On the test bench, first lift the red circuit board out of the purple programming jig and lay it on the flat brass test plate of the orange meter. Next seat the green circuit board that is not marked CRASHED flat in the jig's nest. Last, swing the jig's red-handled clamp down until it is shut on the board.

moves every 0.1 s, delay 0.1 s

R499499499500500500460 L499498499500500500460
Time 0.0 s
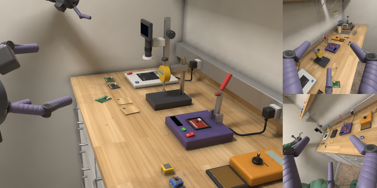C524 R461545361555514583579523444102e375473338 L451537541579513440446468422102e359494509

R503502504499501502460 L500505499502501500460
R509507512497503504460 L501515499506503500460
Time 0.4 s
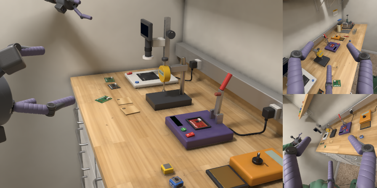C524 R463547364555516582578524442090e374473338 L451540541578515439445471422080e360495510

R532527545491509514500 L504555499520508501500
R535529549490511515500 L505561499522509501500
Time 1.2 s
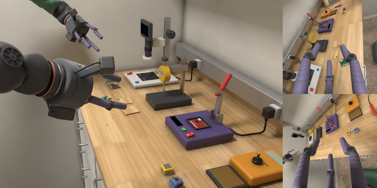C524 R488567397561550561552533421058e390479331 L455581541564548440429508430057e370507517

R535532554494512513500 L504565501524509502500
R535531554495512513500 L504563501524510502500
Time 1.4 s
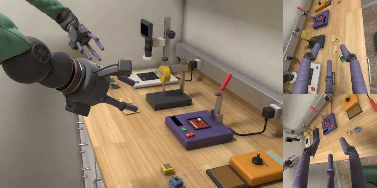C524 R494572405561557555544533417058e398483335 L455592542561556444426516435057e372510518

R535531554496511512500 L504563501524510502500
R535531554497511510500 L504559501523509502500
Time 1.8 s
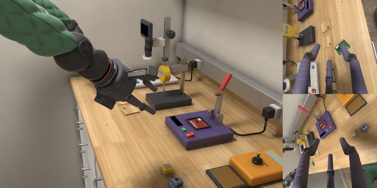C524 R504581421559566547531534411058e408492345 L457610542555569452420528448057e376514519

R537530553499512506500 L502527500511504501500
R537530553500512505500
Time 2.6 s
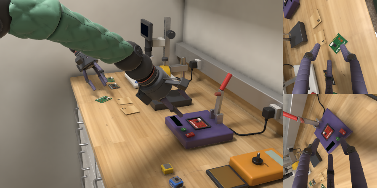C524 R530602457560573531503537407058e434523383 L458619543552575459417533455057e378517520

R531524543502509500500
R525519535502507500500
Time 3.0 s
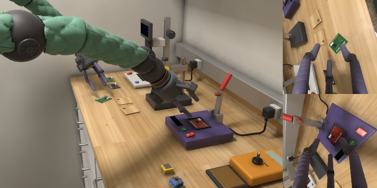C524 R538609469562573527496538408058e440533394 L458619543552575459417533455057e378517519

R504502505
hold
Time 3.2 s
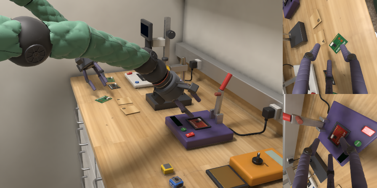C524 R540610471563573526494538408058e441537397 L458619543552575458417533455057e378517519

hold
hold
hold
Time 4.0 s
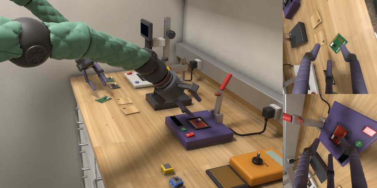C524 R540610471563573527494539408058e441537398 L458619542552575458417533455057e378517519

hold
R506503501500500500469
R514508503500501500500 L500499498500500500470
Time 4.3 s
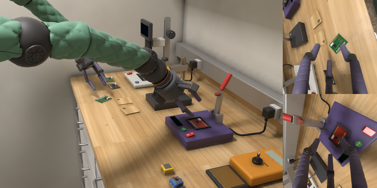C524 R540610471563573527494539408058e441537397 L458619542552575458417533455057e378517519

R522514506 L505503494501501500500
R526517507500502500500 L512509490501502500500
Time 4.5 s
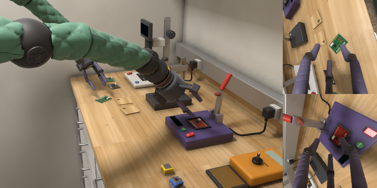C524 R542611472563573526494538408058e442539399 L457619542552575458417533455058e378517519

R521519506 L519515486500503499500
R515518503501501500471 L521518484500503499500
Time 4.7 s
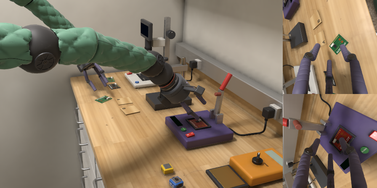C524 R546614473563573526493538408051e445543401 L459620541552575458417533456057e379517519

R506515500 L517519487
R502511498 L511518491501502500487
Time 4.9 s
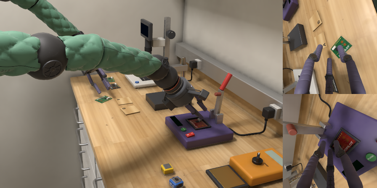C524 R549617474563573525492538408021e447547403 L463623539551574457416533457035e382520519

L505513495
L501508498
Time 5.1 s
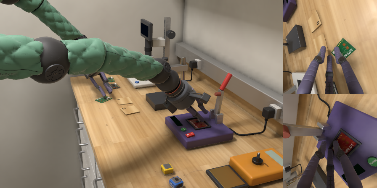C524 R550620474563573526492539408022e448549403 L465626538551574457416534458022e384523520

L499503499500500500500
hold
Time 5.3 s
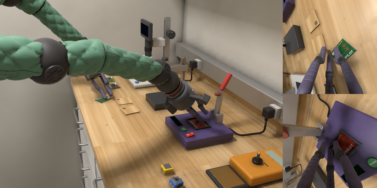C524 R550620474563573526492539408021e448549403 L465628537550575457415534459023e385524520

hold
R498503498499500500496 L500499499500500500495
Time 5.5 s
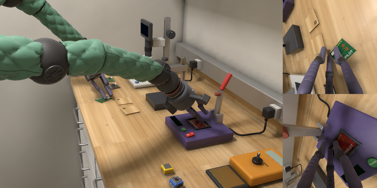C524 R550620474563573526492539408022e448549403 L465629537550575457415534459023e385525520

hold
L500498499
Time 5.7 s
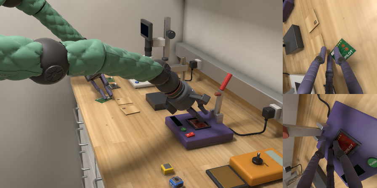C524 R550620474564573526493539408021e448549403 L465629537550575457415533459023e385525520

hold
R499502498
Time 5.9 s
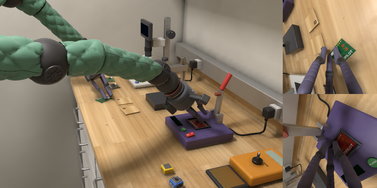C524 R550620474564573526493539408018e448549403 L465629537550575457415533459020e385525520

R499501498 L499493499
R499500498500500500497 L499488499500500500497
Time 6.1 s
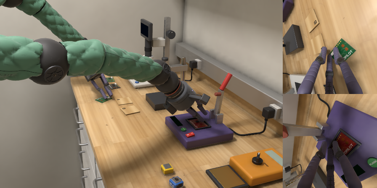C524 R550620474564573526493539408018e448549403 L465629537550575457415533459020e385525520

R499499498500500500496 L499482499
R499496498500500500509 L499479498
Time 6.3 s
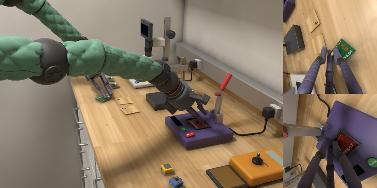C524 R550620474564573526493539408018e448549403 L465627537550575457415533459019e385524520

R499490498e500501502 L499477498
R499483498 L499478498
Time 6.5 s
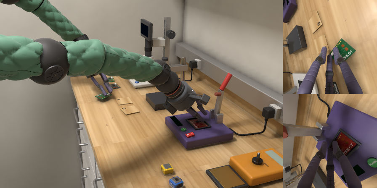C524 R550620474563573526492539408017e448549403 L465624537550575457415533459019e384522519

R499475499 L499484499
R498473499
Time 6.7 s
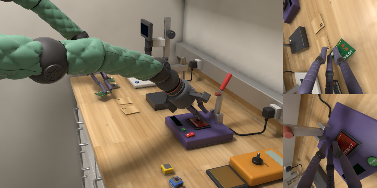C524 R550617474564573526493539408018e447549403 L465621537550575457415533459019e383520519

R498479499 L500495499
hold
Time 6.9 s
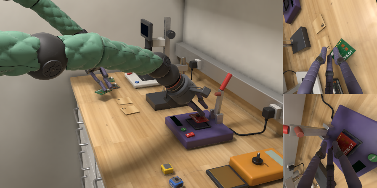C524 R550613474564573526492539408018e447546403 L465620537550575457415533459019e383519518

hold
hold
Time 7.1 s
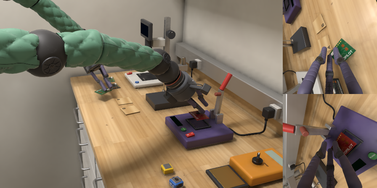C524 R550612474564573526492539408018e447545403 L465620537550575457415533459019e383519518

hold
hold
R499498498
hold
R498498498
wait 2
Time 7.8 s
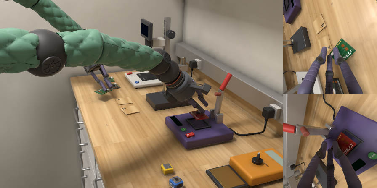C524 R550612474564573526492539408018e447544403 L465620537550575456415533459019e383519518

hold
hold
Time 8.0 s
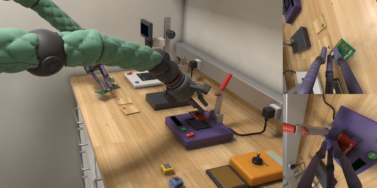C524 R550612474564573526492539408018e447544402 L465620537550575456415533459019e383519518

R499497488 L507496490500497499500
R498497476 L515494481499493498500
R498495460 L527491468498489496500
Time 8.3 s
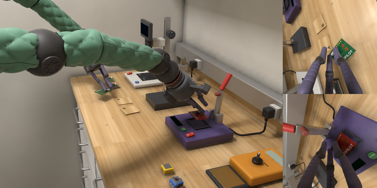C524 R550612474564573526492539408018e447544402 L466620537551574457415533458019e383518518

R498494448 L536489459497486496500
R500495439 L542487453497483495500
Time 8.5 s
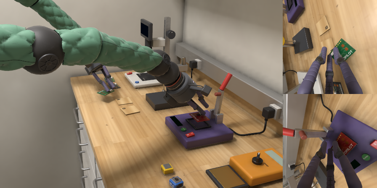C524 R549611467564573526493539408018e446539395 L471618531555573459419535452019e385515515

R502496435 L546486450497482495500
R505497433e500482459 L547486448498481495500
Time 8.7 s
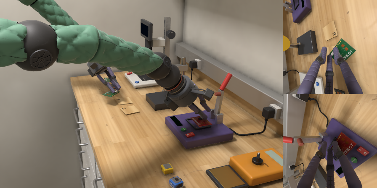C524 R550610460564572526493539408018e446537392 L476617526559571462423535446019e386514513

R508497432e501485460 L547486448498481496500
R510497432 L547486448499481496500
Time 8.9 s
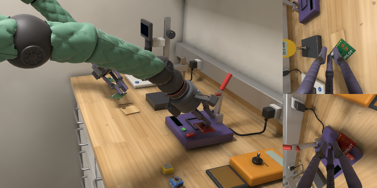C524 R550610449564573526493539408018e445533385 L484615518565569467430537438019e388512509

R512498433 L547486448499481497500
R513501434 L547487448500481498500
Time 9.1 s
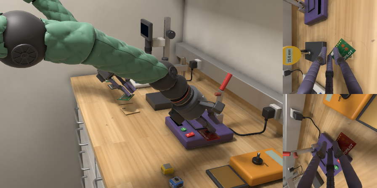C524 R552610439564573526493539408018e445531378 L492613510569567474438537431019e391510504

R514506437 L547487448500481499500
R513518448 L549489450500480501500
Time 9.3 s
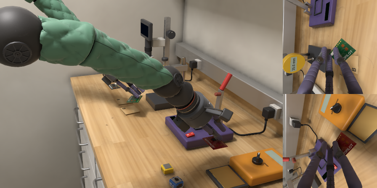C524 R554610428564573526493539408018e446528372 L499611502572566481446538425019e394509498

R511529461 L551491453500480502500
R508534477 L554494458500480503500
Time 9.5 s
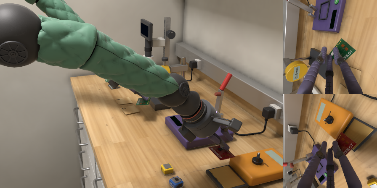C524 R556612419564573526493539408018e448527367 L507610494574566489454538420019e397510491

R505532489 L557498463500480503500
R503524496 L560501469500480504500
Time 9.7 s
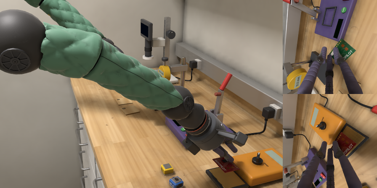C524 R558618414563573526493539408018e450530365 L516609487573568497462537415019e402513484

R500517499500500500510 L562504475500481504500e554534465
R499509500500500500506 L561506480500482505500e557535468
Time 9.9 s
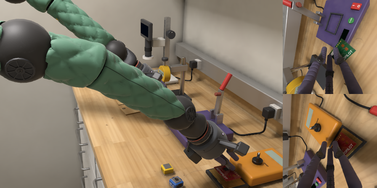C524 R559623413563573526492539408018e451533365 L525609481572570505471536411019e409517478

L557508484499483505500e553541469
L548507488499486504500
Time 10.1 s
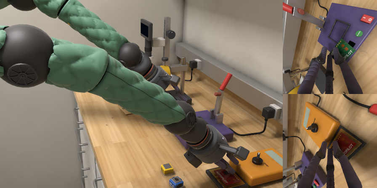C524 R559625413563573526492539408020e452535366 L535611478569572512479535409019e417522473

L538505491499489503500
L524502495
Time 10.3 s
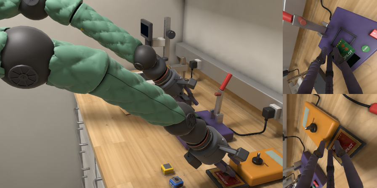C524 R559625413563573526492539408024e452535366 L544612476565574517486534407019e425528468

L512500497500496500500
hold
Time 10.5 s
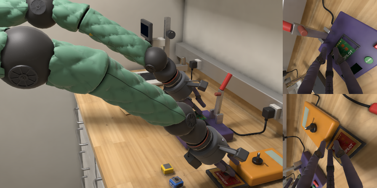C524 R559625413563573526492539408024e452535366 L549613474563575520490533406019e429532465

L500498500
hold
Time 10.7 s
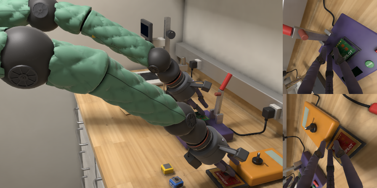C524 R559625413563573526492539408024e452535366 L550613474563575521491533406019e430534464

hold
hold
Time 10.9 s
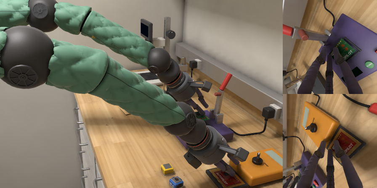C524 R559625413563573526492539408024e452535366 L550613474563575521492533406019e430534464

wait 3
L498498501
R498498502 L497498502
hold
hold
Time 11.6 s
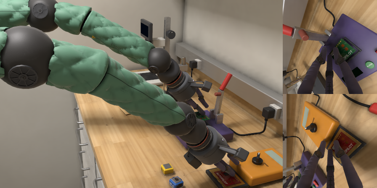C524 R559625413563573526492539408024e452535366 L550613474563575521492534406019e430534464

L498498501
hold
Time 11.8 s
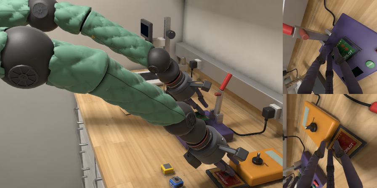C524 R559625413563573526492539408024e452535366 L550613474563575521492533406019e430533464

hold
R498488499 L497505500502500501500
R495478496500500499534 L497510499504500501500
